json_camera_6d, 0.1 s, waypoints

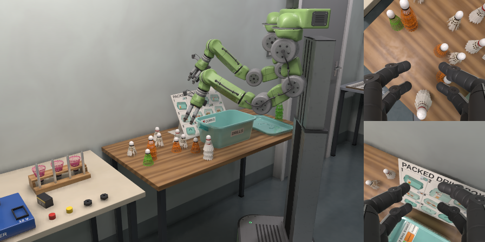R 74 -265 2112, -47 74 49, 43 -29 85, 42, tips 18 -29 146, 18 29 147, -18 29 147, -18 -28 146. L 40 -10 1797, -39 86 34, 18 -29 94, 42, tips 18 29 147, 18 -29 147, -18 -28 146, -18 28 146. Base. Camera 791, -1 -95 -32
{"right": {"position": [0.074, -0.265, 2.112], "rotation": [-0.772, -0.611, 0.179, 0.430, -0.292, 0.854], "gripper": 0.042, "thumb": [0.018, -0.029, 0.146], "index": [0.018, 0.029, 0.147], "middle": [-0.018, 0.029, 0.147], "ring": [-0.018, -0.028, 0.146]}, "left": {"position": [0.040, -0.010, 1.797], "rotation": [-0.905, -0.424, 0.041, 0.181, -0.294, 0.938], "gripper": 0.042, "thumb": [0.018, 0.029, 0.147], "index": [0.018, -0.029, 0.147], "middle": [-0.018, -0.028, 0.146], "ring": [-0.018, 0.028, 0.146]}, "base": [0.000, 0.000, 0.000]}

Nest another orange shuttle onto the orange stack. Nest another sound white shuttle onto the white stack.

{"right": {"position": [0.021, -0.214, 2.092], "rotation": [-0.805, -0.579, 0.131, 0.360, -0.300, 0.883], "gripper": 0.042, "thumb": [0.018, -0.029, 0.146], "index": [0.018, 0.029, 0.146], "middle": [-0.018, 0.029, 0.147], "ring": [-0.018, -0.029, 0.146]}, "left": {"position": [0.067, 0.018, 1.833], "rotation": [-0.873, -0.431, 0.229, 0.371, -0.282, 0.885], "gripper": 0.043, "thumb": [0.018, 0.029, 0.147], "index": [0.018, -0.029, 0.147], "middle": [-0.018, -0.029, 0.146], "ring": [-0.018, 0.029, 0.146]}, "base": [0.000, 0.000, 0.001]}
